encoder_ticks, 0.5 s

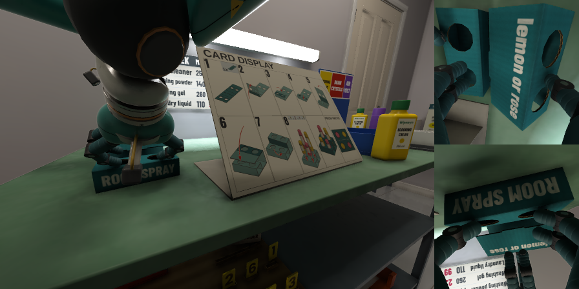R joints 139 14 -104 110 -144 55 -151, 403 251 56, 53 59 -61, -67 73 12, 58, tips 0 -38 136, 12 38 138, -12 38 138. L joints 122 91 -93 103 -67 85 84, 474 333 99, -8 -9 -99, 65 75 -12, 92, tips 0 55 145, 12 -54 147, -12 -54 147. Torso joints 395. Base. Head 17 11. Camera 185 27 135, 94 29 -20, 30 -96 0
3626,2205,869,3299,410,2670,335,58,0,-38,136,12,38,138,-12,38,138,3432,3088,988,3216,1284,3018,3004,92,0,55,145,12,-54,147,-12,-54,147,395,0,0,2048,2244,2179

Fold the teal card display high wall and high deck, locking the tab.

3620,2201,866,3293,410,2663,335,64,0,-42,137,12,41,139,-12,38,138,3470,3089,951,3235,1330,3015,3016,89,0,51,146,12,-55,147,-12,-55,147,393,0,0,2048,2243,2179
